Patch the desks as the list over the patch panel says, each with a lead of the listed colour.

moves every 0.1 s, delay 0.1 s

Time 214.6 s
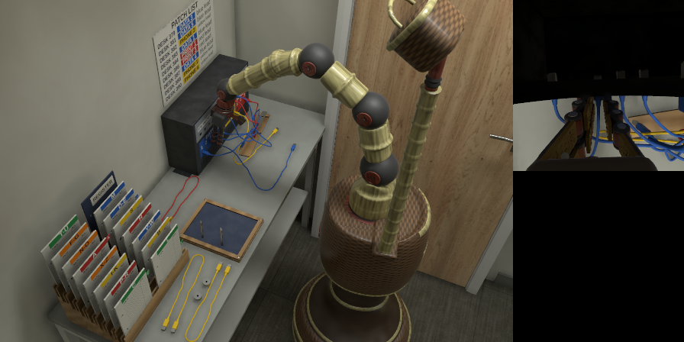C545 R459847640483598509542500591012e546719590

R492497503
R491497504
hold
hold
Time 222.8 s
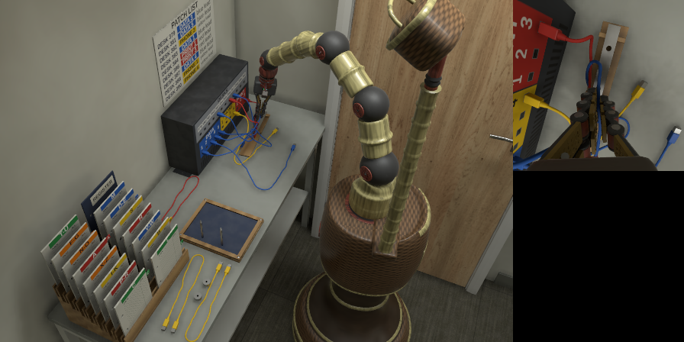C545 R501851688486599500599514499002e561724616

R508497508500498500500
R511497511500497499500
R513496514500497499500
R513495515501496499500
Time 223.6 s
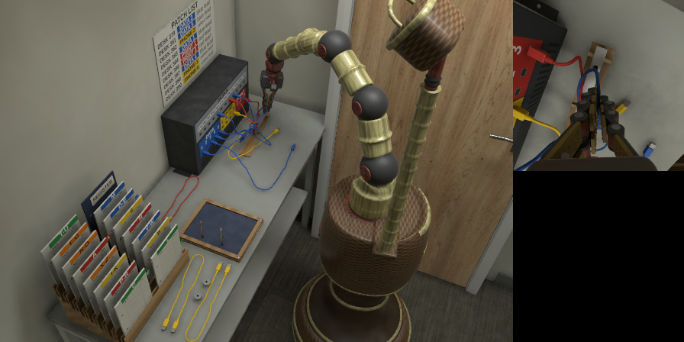C545 R509850698488599499599512511002e564726621

R515494514501482497500
R515494514501483497500
R512495512501487498500
R510495510502491499500
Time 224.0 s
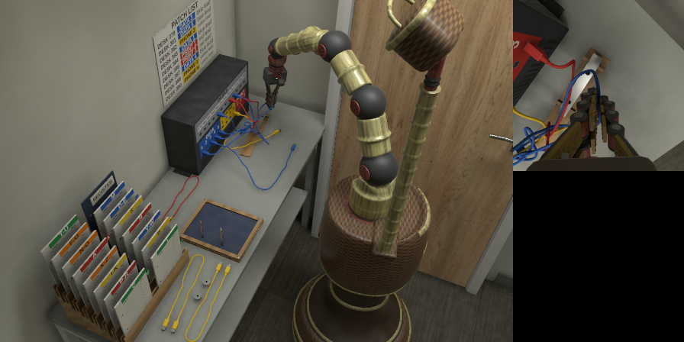C545 R514849703491600496593509535003e565728625

R509495507502494499500
R507495505
hold
hold
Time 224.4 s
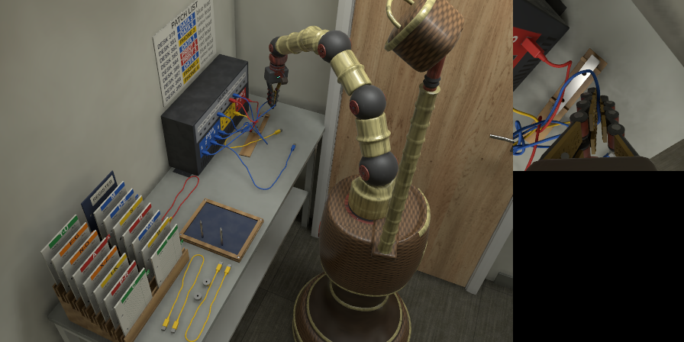C545 R515848705492600496591509542003e565729626

hold
hold
hold
hold
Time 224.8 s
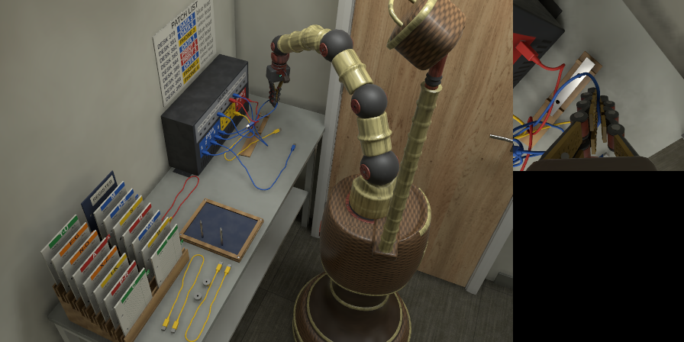C545 R517848707493600497590508543002e566729626

hold
hold
R504497499500498500500
R506496498500494500500
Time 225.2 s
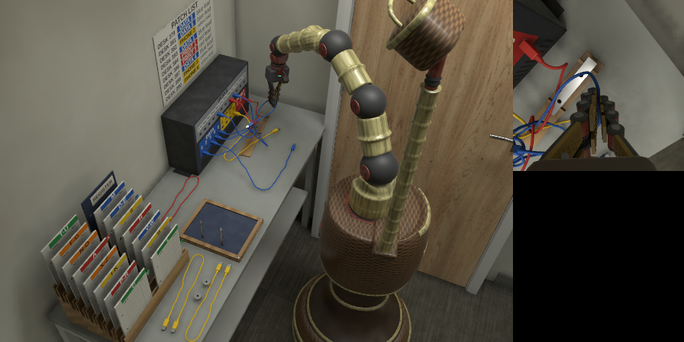C545 R516848706493600497590508543002e566729626

R510493496501489499500
R514492495501485498500
R517491495501483498500
R517491496501481498500
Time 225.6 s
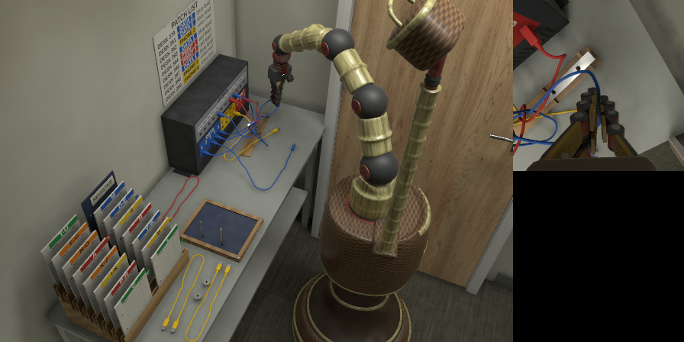C545 R520846705494600497582506556002e567727625

R517491495501481498500
R516491494501481498500
R512487495502481499500
R507484495501481499500
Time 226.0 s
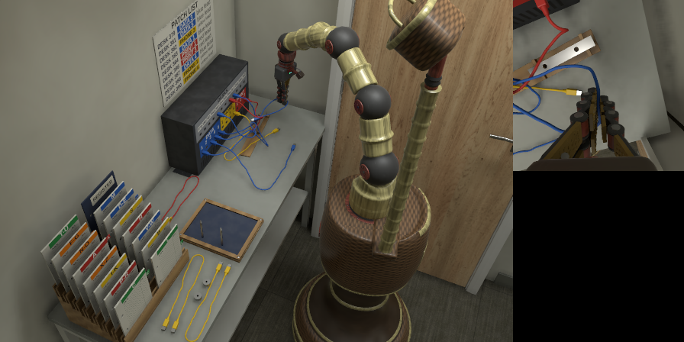C545 R527843704497600497566504575002e570723622

R501482494501482499500
R498480494501482499500
R497479494501482499500
R497480495501483499500
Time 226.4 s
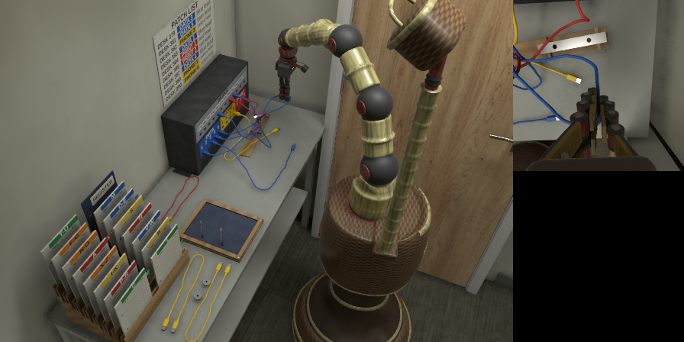C545 R528837702499600499542502591002e572719618

R498485496501487500500
R499490497501492500500
R500494497500496500500
hold
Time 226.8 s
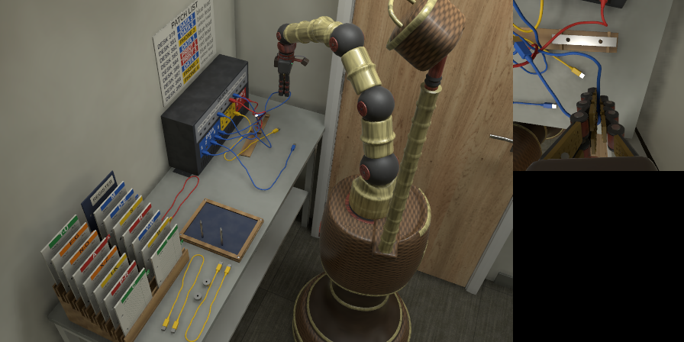C545 R527830700500600500520500598002e572717615

hold
hold
R502498495500499500500
R503497489500498500500
